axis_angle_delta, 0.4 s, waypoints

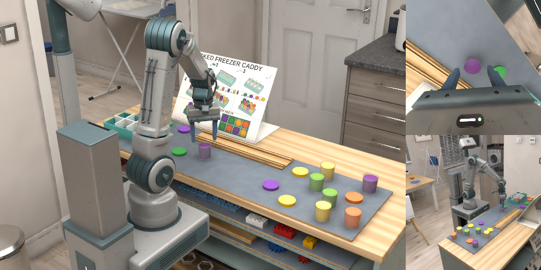R 420 96 90, 0 0 -100, -76 66 0, 65. Base. Camera -840 -948 910, 69 57 -44, 63 -78 -2

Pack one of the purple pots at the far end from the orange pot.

position: 0.5 0.1 -3.2; rotation: -0.60 0.80 0.00 0.5
base: 0.0 0.0 0.0
